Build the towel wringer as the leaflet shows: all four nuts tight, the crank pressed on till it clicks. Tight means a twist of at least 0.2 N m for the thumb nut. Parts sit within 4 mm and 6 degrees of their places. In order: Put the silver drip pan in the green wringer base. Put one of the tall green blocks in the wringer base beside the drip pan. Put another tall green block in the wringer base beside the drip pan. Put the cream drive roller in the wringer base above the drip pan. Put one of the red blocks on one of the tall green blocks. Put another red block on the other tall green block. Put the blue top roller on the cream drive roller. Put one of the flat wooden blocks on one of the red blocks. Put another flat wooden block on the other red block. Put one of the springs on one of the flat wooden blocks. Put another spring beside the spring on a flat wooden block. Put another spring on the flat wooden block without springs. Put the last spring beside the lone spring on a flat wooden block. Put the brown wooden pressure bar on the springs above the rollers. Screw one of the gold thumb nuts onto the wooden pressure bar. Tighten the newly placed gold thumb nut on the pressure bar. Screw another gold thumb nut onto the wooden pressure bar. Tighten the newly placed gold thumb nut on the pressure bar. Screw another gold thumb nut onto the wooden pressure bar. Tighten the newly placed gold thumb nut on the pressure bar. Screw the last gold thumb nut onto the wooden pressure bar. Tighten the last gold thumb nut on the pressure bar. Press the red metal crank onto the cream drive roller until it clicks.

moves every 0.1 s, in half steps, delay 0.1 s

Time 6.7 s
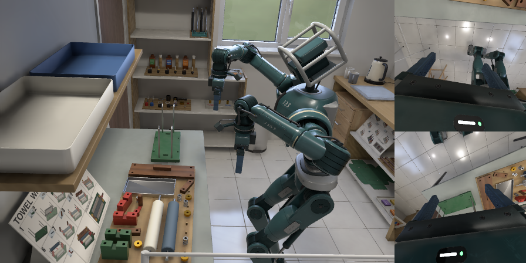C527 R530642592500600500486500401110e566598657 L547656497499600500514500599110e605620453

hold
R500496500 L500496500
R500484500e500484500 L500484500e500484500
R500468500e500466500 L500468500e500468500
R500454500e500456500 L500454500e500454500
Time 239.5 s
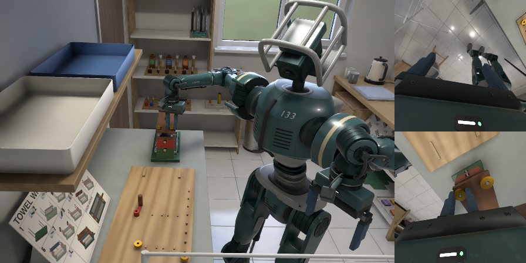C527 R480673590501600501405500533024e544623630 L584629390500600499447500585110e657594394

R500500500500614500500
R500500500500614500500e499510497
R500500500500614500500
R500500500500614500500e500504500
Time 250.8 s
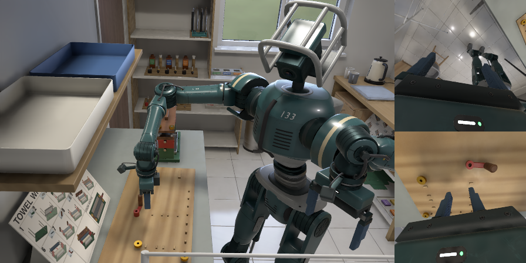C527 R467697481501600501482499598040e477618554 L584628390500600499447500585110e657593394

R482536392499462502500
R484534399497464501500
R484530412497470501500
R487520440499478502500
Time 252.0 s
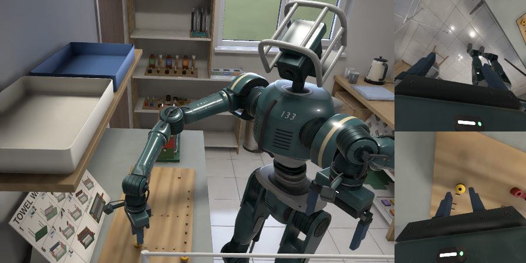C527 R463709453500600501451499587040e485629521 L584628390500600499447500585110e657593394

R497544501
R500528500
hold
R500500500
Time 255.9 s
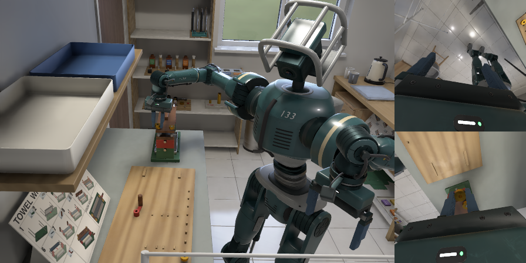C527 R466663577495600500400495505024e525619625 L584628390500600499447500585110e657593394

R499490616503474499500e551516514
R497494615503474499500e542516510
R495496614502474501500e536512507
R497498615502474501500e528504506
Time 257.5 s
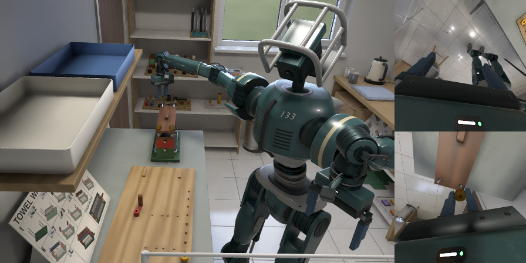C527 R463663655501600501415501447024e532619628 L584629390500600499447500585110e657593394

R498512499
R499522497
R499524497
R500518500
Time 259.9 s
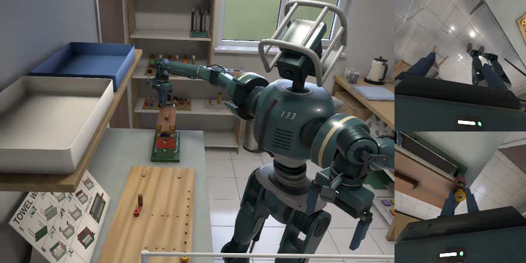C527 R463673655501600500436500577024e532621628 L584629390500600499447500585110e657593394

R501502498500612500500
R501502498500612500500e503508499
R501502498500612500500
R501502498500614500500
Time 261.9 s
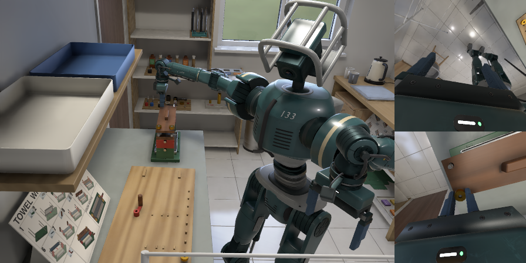C527 R463673655500600501496501400024e532626627 L584628390500600499447500585110e657593394

hold
hold
R500500500500492500510
R500500500500480500508
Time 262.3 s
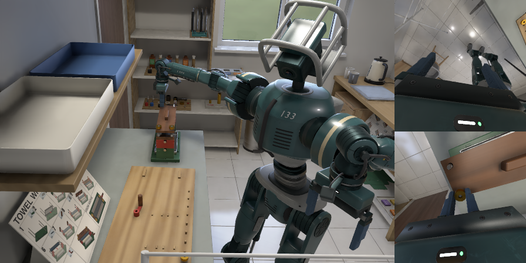C527 R463673655501600501495501400025e532626627 L584628390500600499447500585110e657593394

R500500500500444500500
R500500500500408500500e502496501
R500498500500392500500
R500500500500388500500e502496501
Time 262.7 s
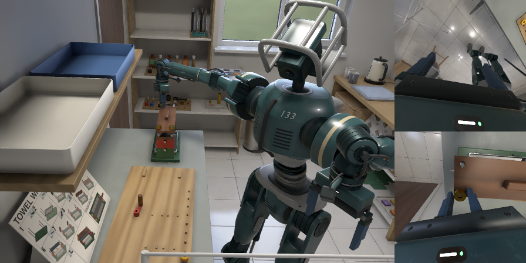C527 R463673655500600500542500409032e532625627 L584628390500600499447500585110e657593394

R500500500500386500500
R498500499500388500500e500496500
R500500500500388500500
R500500500500388500500e502494501
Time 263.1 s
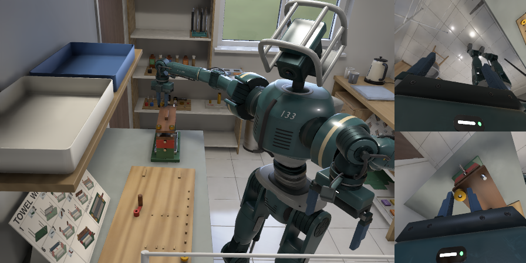C527 R463673655500600500595500469032e532624627 L584628390500600499447500585110e657593394

R500500500500386500500
R500500500500386500500e500498500
R500500500500388500500
R500500500500388500500e500500500
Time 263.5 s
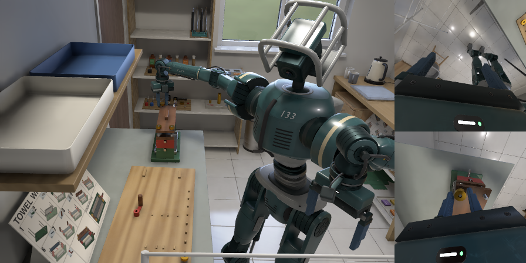C527 R463673655501600500587499550032e532623627 L584628390500600499447500585110e657593394

R500500500502386501500
R500500500500386500500
R500500500500388500500e502494501
R500500500500388500500
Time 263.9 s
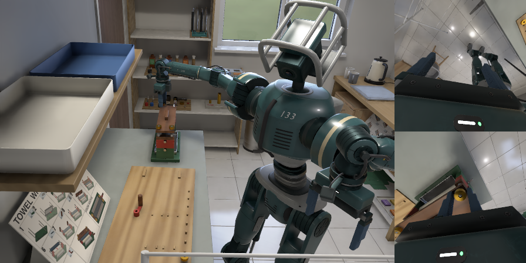C527 R463673655501600500522499598032e533622628 L584628390500600499447500585110e657593394

R500500500500386500500e500500500
R500500500500386500500
R500500500500388500500e497500501
R502500501500388500500
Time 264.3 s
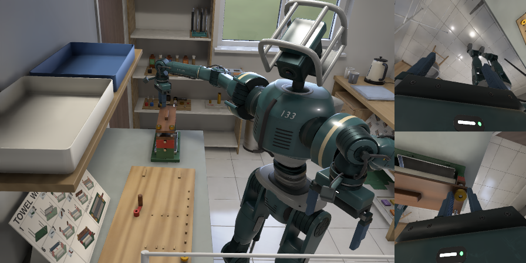C527 R463673655501600501443500582032e533621628 L584628390500600499447500585110e657593394

R500500500500388500500
R500500500500386500500e497498501
R498500499500386500500
R500500500500386500500
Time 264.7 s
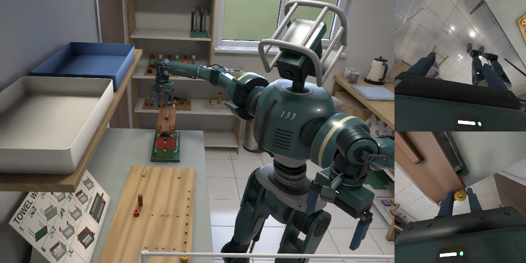C527 R463673655500600500401500514032e533621628 L584629390500600499447500585110e657593394

R500500500500388500500e500498500
R500500500500394500468
R500500500501426498500
R500498500501470498500
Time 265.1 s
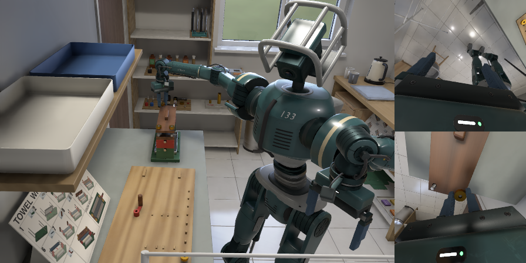C527 R463673655500600500420501440026e533620628 L584628390500600499447500585110e657593394

R500498500500534500500e496504500
R500498500500586500500
R500498500500610500500e501506498
R500498500500614500500
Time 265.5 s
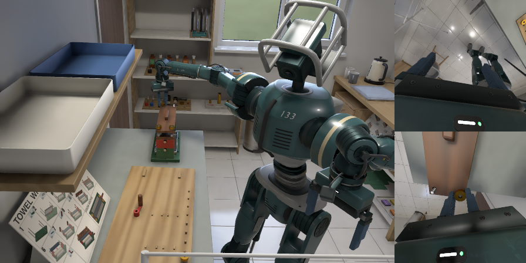C527 R463673655501600501405501470025e533620628 L584628390500600499447500585110e657593394

R500498500500614500500
R500498500502614501500e500504500
R500498500500614500500
R500498500500616500500e501506498
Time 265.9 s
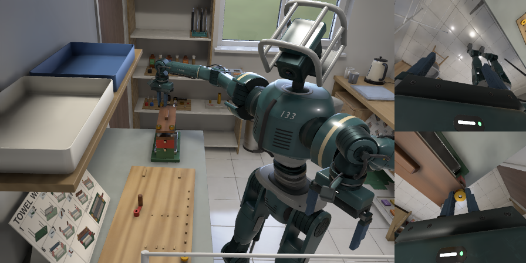C527 R463673655501600501414501550025e533621628 L584628390500600499447500585110e657593394

R500498500502614501500
R500498500502614501500e500506500
R500498500500614500500
R502498501500614500500
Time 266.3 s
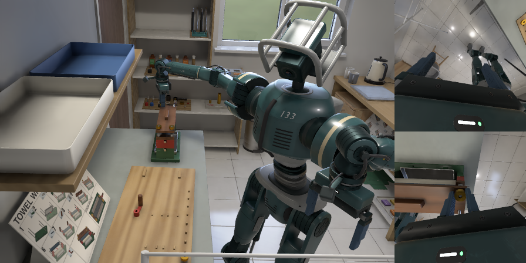C527 R463673655501600500479500598025e532621628 L584628390500600499447500585110e657593394

R502498501500616500500e498508499
R500498500500616500500
R500498500500616500500
R501498498502614501500e502504501
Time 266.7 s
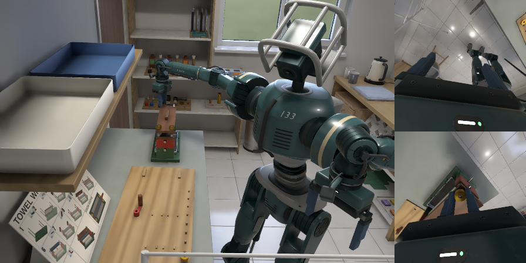C527 R463673655501600500559499580025e532623627 L584628390500600499447500585110e657593394

R501498498502614501500
R501496498500614500500e501508498
R500496500500614500500
R500496500500614500500
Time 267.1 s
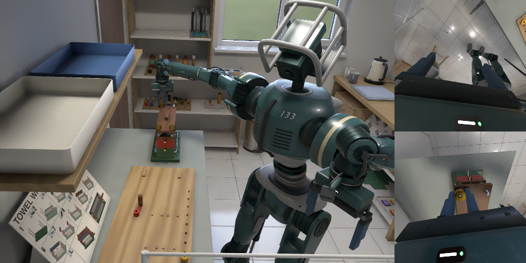C527 R463673655501600501599499510024e533623627 L584628390500600499447500585110e657593394

R500496500500614500500e496504498
R500496500500614500500
R500496500500614500500e499508497
R500496500500614500500
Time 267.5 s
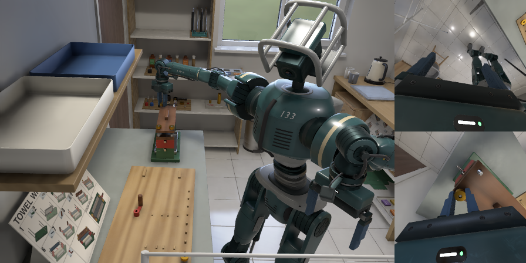C527 R463673655501600501574500433024e532624627 L584628390500600499447500585110e657593394

R500496500500616500500e499508497
R500496500500608500500
R500496500500568500500
hold
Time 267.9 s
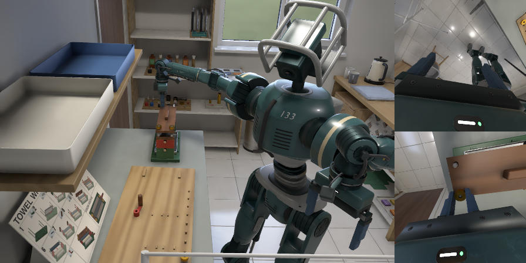C527 R463673655501600500505500400024e532626627 L584628390500600499447500585110e657593394

R500496500500504500500
hold
hold
R500496500500494500510
R500498500500480500508
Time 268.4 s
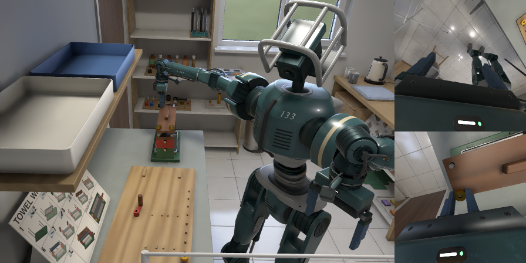C527 R463673655501600500501500400024e532626627 L584628390500600499447500585110e657593394

R500498500500444500500e501502498
R502500501500408500500
R500500500500392500500
R500500500500388500500e502496501
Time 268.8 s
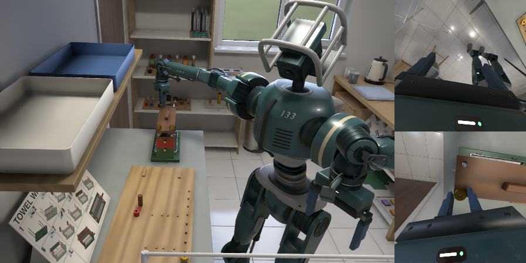C527 R463673655501600500547500412032e532625627 L584629390500600499447500585110e657593394

R500500500500386500500
R500502500500388500500
R500500500500388500500e502496501
R500500500500386500500
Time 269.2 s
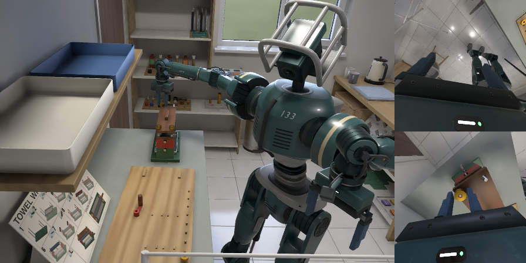C527 R463673655501600500597499475032e532624627 L584629390500600499447500585110e657593394

R500500500500386500500e502498501
R500500500500388500500
R500500500500388500500e504498500
R500500500500386500500
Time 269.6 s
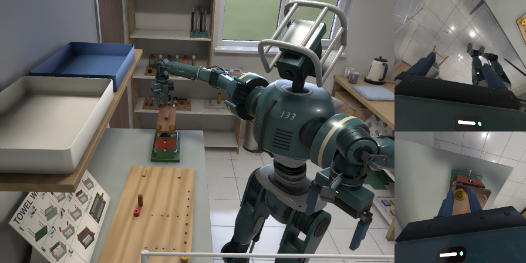C527 R463673655501600501584499554032e532623627 L584628390500600499447500585110e657593394

R500500500500386500500e497498501
R500500500500388500500
R500500500500388500500
R500500500500386500500e504498500
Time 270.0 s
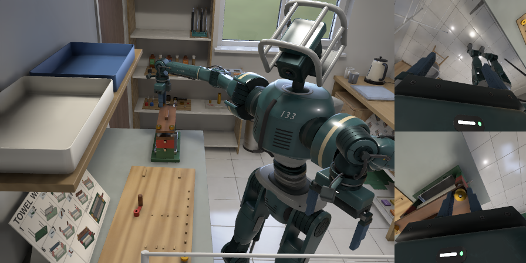C527 R463673655501600501517499599032e532622627 L584629390500600499447500585110e657593394

R500500500500386500500
R502500501500388500500
R500500500500388500500e500500500
R500500500500386500500
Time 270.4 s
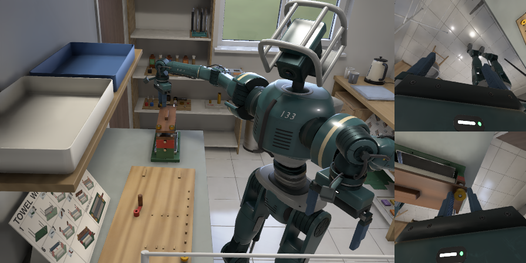C527 R463673655501600501439500579032e533621628 L584628390500600499447500585110e657593394

R500500500500386500500
R500500500501388498500e496496500
R500500500500388500500
R500500500500388500500
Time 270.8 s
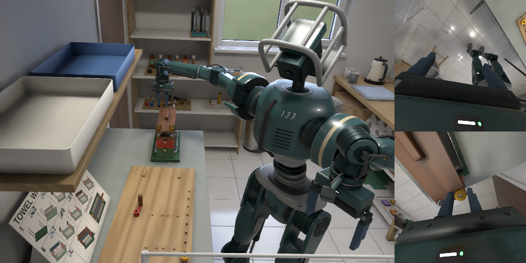C527 R463673655501600501400501508032e533620628 L584628390500600499447500585110e657593394

R502500501500386500500e502498501
R498498499500392500468
R498500499500426500500
hold
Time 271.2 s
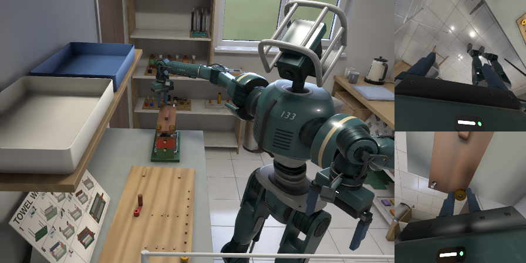C527 R463673655500600500423501436026e533620628 L584629390500600499447500585110e657594394

R500502500500534500500e496506500
R500502500500586500500
R500502500500610500500
R500502500500614500500e496504500
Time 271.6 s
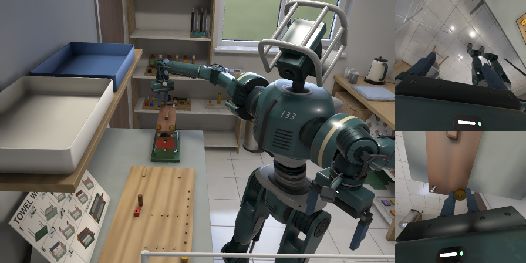C527 R463673655500600501407501464025e533620628 L584629390500600499447500585110e657593394

R500502500500614500500
R500502500500614500500e498508499
R500502500500616500500
R500502500500616500500
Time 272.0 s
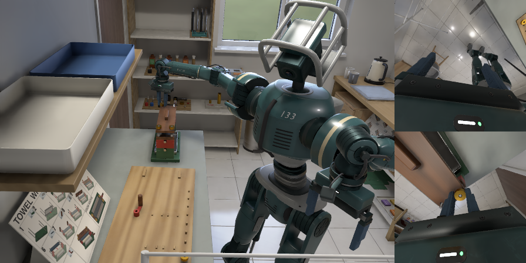C527 R463673655501600501411500545025e533621628 L584629390500600499447500585110e657594394

R500502500500614500500e498504499
R500502500499614502500
R500502500499614502500e500508500
R500502500500614500500
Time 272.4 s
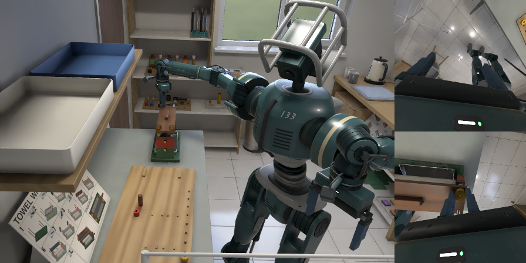C527 R463673655500600501474500597025e533621628 L584629390500600499447500585110e657593394

R500500500500614500500
R500500500500614500500e498506499
R500500500500614500500
R500500500500616500500
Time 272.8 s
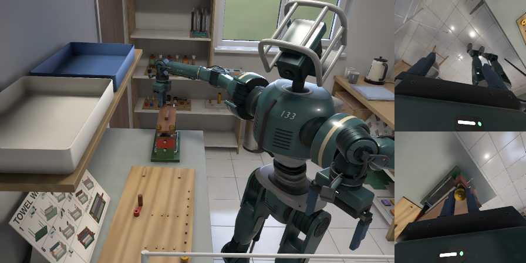C527 R463673655501600501554499584025e533622628 L584629390500600499447500585110e657593394

R500500500500616500500e501506498
R500500500500614500500
R500500500500614500500e496510498
R500500500500614500500
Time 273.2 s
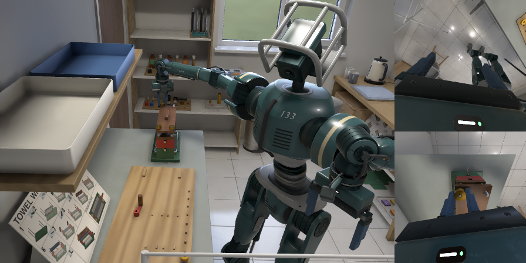C527 R463673655501600500599499516025e532623627 L584628390500600499447500585110e657593394

R500500500500614500500
R500500500500614500500e501506498
R500500500500614500500
R500500500500616500500
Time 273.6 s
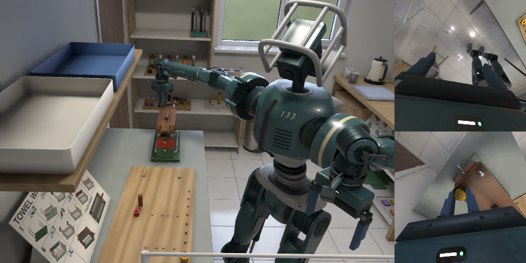C527 R463673655501600500578499438025e532624627 L584628390500600499447500585110e657593394

R500500500500614500500e501506498
R500500500502606501500
R500500500500568500500
R500500500500526500500
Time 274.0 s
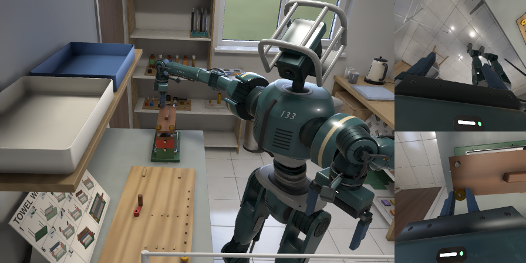C527 R463673655501600500512500401025e532625627 L584628390500600499447500585110e657593394

hold
hold
R500500500500494500510
R500500500500480500507
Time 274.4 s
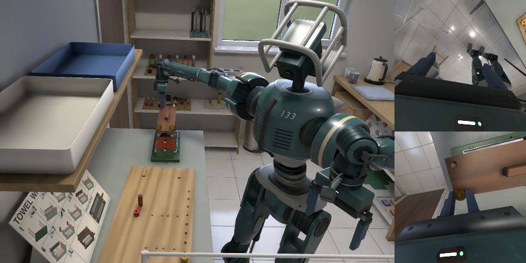C527 R463673655501600500507500400026e532625627 L584629390500600499447500585110e657593394

R500500500500444500500e498504499
R500500500500408500500
R500500500500392500500
R500500500500388500500e502496501
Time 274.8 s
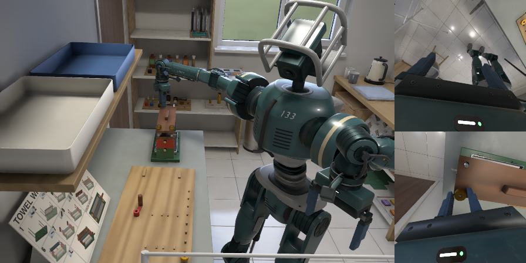C527 R463673655501600500553500415032e532625627 L584628390500600499447500585110e657593394

R498500499500386500500
R500500500500386500500
R500500500500386500500e502496501
R500500500500386500500
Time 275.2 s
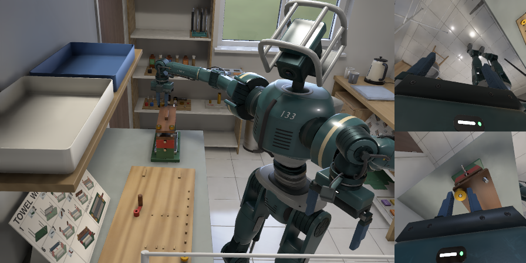C527 R463673655501600500598499481032e532623627 L584628390500600499447500585110e657593394

R500500500500386500500
R500500500500386500500e504498500
R500500500500388500500
R500500500500388500500
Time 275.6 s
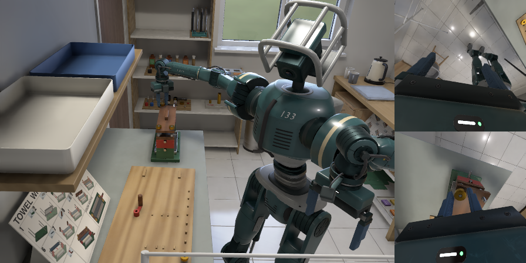C527 R463673655501600500580499560032e532623627 L584629390500600499447500585110e657593394

R500500500500386500500e497498501
R500500500500386500500
R500500500500388500500
R500500500500388500500e502496501
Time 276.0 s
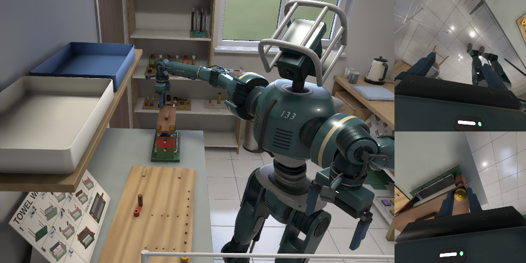C527 R463673655501600501510499600032e533622627 L584628390500600499447500585110e657593394

R500500500500386500500
R500500500500386500500e497500501
R500500500500386500500
R500500500500386500500e500502500
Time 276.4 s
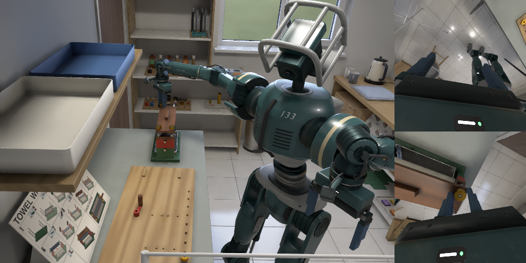C527 R463673655500600501433500574032e533621628 L584628390500600499447500585110e657593394

R502500501500386500500
R500500500500388500500
R500500500501388498500e496496500
R498500499501392498468
